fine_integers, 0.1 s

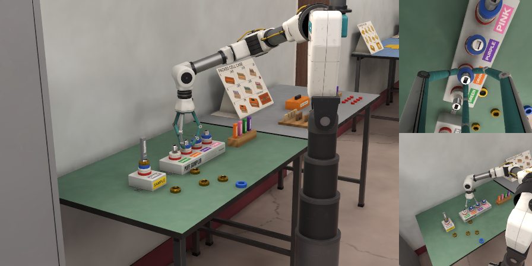R 532 -327 83, 0 0 -100, -79 62 0, 37, tips 0 -24 199, 22 13 199, -22 13 199. Base. Camera 181 1844 795, 13 -95 -29, -99 -13 -2
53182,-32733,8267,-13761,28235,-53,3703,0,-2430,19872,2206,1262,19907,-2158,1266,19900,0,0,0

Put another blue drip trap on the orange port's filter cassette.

53174,-32753,8312,-13764,28233,-64,4061,0,-2694,19898,2354,1402,19916,-2322,1386,19911,5,-6,2
